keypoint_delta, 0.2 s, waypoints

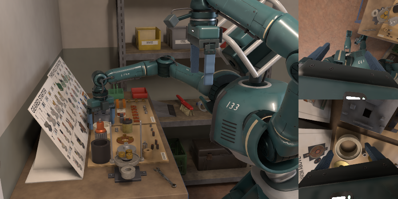R -218 579 1408, 0 100 0, 80 0 60, 98. L 127 208 825, 0 100 0, -14 0 99, 110. Base. Camera 625, 0 32 95, 100 1 0

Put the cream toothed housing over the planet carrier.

R500507500 L500500500 B500500500
